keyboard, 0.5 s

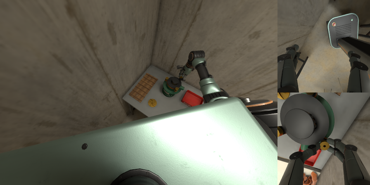R 373 672 470, 1 100 0, 14 0 99, 14, tips 0 -16 145, 12 16 146, -12 15 146. L -273 813 -107, 0 100 0, 100 0 -4, 126, tips 0 75 146, 12 -74 147, -12 -74 147. Base. Camera 867, 0 90 44, 100 0 0

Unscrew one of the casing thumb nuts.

R> d2 w1 q60 x14
